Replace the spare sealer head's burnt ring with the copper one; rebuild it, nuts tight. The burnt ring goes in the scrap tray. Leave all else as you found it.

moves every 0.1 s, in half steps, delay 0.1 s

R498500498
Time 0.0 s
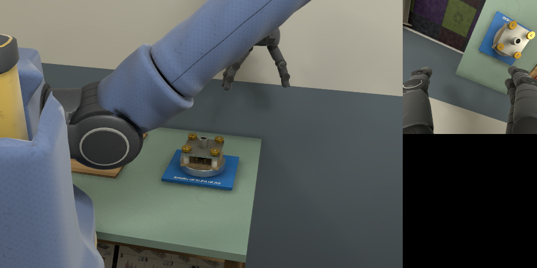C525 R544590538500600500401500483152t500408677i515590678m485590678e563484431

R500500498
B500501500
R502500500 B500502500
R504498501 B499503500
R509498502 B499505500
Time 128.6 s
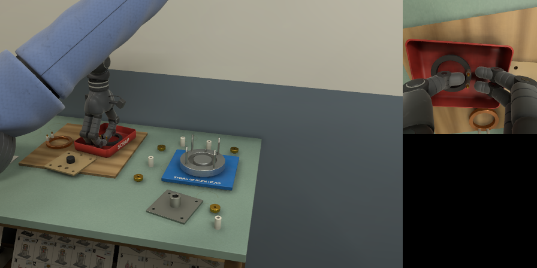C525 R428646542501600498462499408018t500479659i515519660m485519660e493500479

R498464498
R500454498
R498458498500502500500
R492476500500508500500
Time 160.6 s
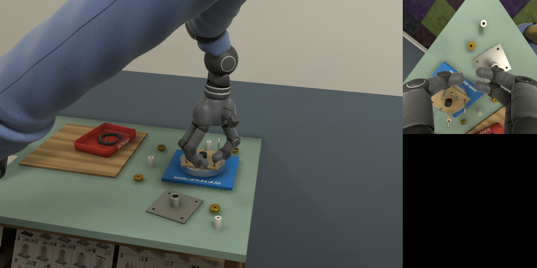C525 R511624471494600498413494451019t500479659i515520660m485520660e512491375

R519564398500490498500
R516566417500492498500
R509552443
R505532464498496498500
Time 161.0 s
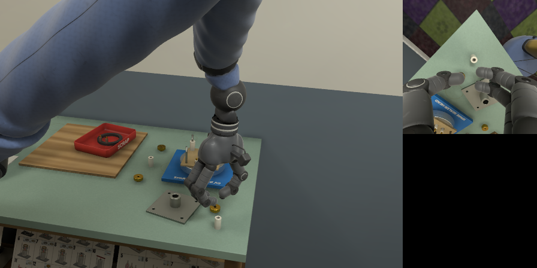C525 R515638450495600498417495445019t500479659i515520660m485520660e509493360

R501514484
R499504496
hold
hold
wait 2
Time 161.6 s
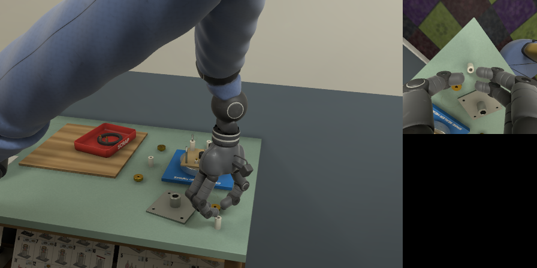C525 R515640447495600497418495443019t500479659i515520660m485520660e508494358

R498502502
hold
hold
hold
R501510494
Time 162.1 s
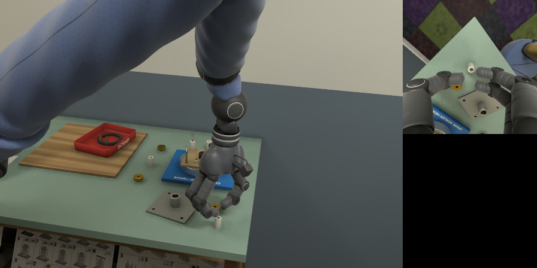C525 R515641448496600497418495443019t500479659i515520660m485520660e509494359

R504522489
R504532491
R503534495t500504500i500496500m500495500
R500528498t500505500i500495500
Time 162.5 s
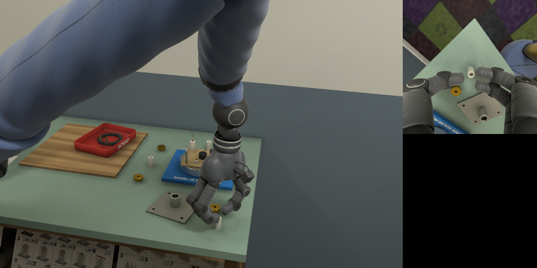C525 R516645446495600497418494443019t500479659i515520660m485520660e510496359

R498516498t500505500i500495500m500495500
Rt500504500i500495500m500495500
R498502500t500503500i500495500m500495500
Rt500503500i500495500m500495500
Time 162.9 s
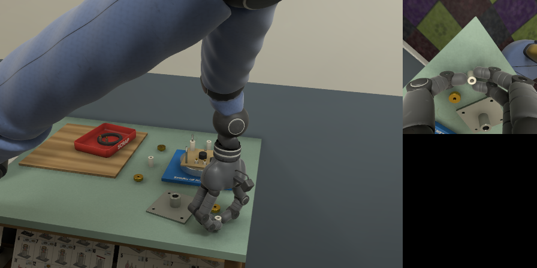C525 R516649446495600497418494443008t500484659i515515660m485515660e512498360

Rt500499500i500495500m500494500
Rt500500499i500500499m500499499
Rt500502498i500499499m500499499
Rt500505497i500499498m500499498
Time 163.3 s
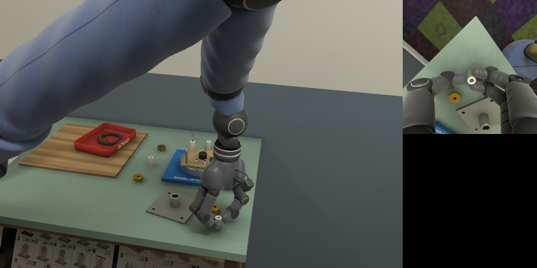C525 R516649446496600497418495443003t500484659i515511660m485510661e512498360

R498498498t500504498i500498499
R498488498i500497499m500498499
R498472502m500498499
R500448508
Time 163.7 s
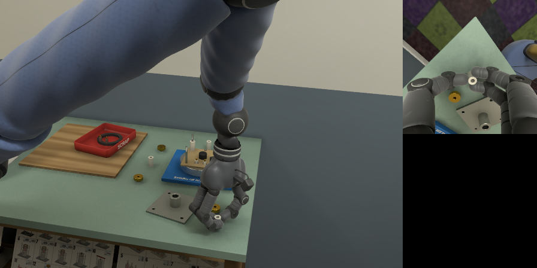C525 R516648446495600497418495443002t500486658i515511660m485510660e512497360

R498428519500498500500t500503499e486494478
R498420541500494500500e518536476
R498420564500490500500e535546501
R497430588500488500500e534518550
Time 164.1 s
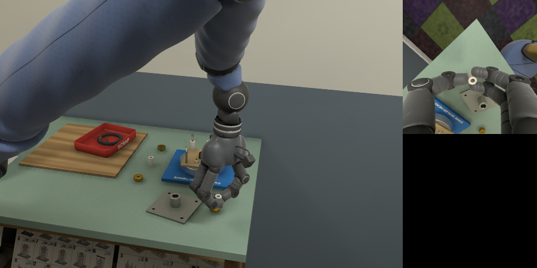C525 R516633450496600497419495442001t500487658i515511660m485510659e510497355

R494442605498486500500e529496586
R496464611498486500500e533498604
R496484611500484500500
R495494609500484500500
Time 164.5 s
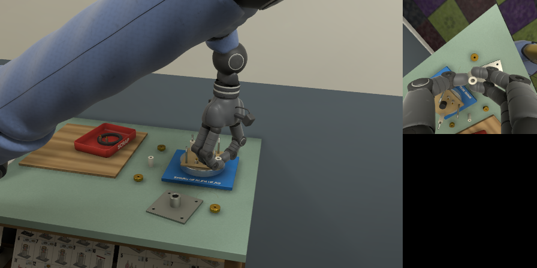C525 R516621471496600497425495434001t500487658i515511660m485510659e516499370

R496500603500486500500
R495502589502488500500
R495506568502490500500
R497510545e505504546
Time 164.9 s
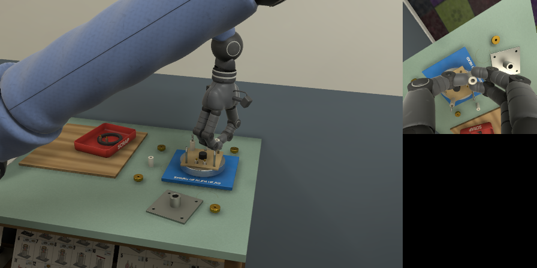C525 R515620493496600495432494427001t500487658i515511660m485510659e522501391

R499514527502498500500e498494529
R498508511502498500500e496494513
hold
hold
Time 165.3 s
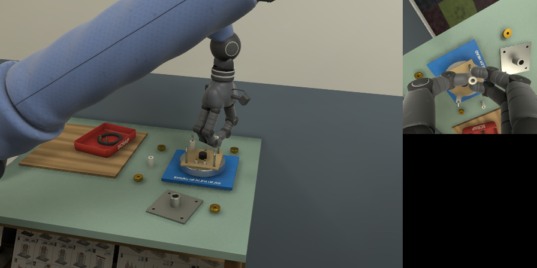C525 R515622500496600495435494424001t500487658i515511660m485510659e522501399

hold
hold
hold
R499500496
hold
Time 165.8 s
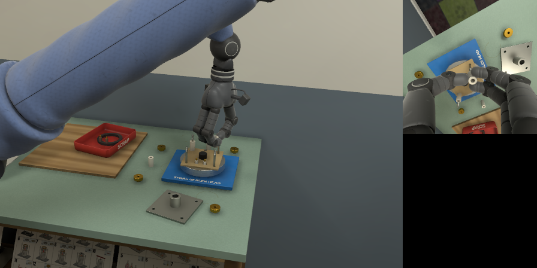C525 R515622500496600496435495424001t500487658i515511660m485510659e522501399

hold
hold
R498506500496500501500
R500514500490500500500
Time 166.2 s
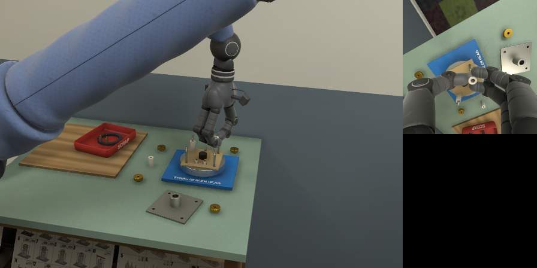C525 R515622500496600496435495424001t500487658i515511660m485510659e522501399

R500518500
R498518500
R498522498
R498530498
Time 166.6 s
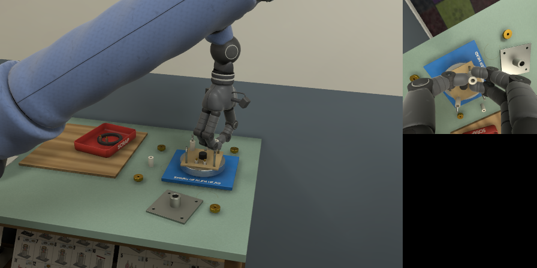C525 R515625500496600492435491425001t500487658i515511660m485510659e522501404

R498538500
R500542500
R500538498
R497530496
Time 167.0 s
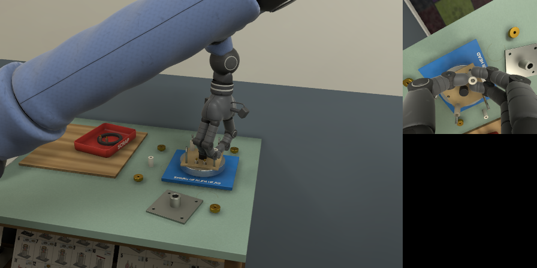C525 R515633500496600491435491425001t500487658i515511660m485510659e525505406

R498518498
R498510498
hold
R500502498
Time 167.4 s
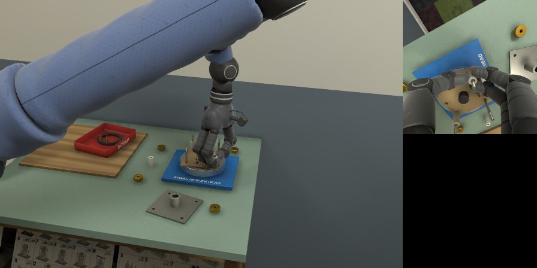C525 R515638500496600492435491425001t500487658i515511660m485510659e526508407

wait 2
Rm500498499
Rt500500499i500500499m500501500
Rt500496501i500505500m500506501
Rt500493501i500508500m500509501
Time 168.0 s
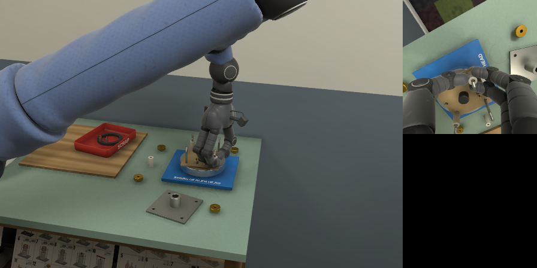C525 R515638500496600492435491425002t500486657i515512660m485510659e526508407

Rt500493501i500508501m500509501
Rm500506500
Ri500502500
Rm500501500
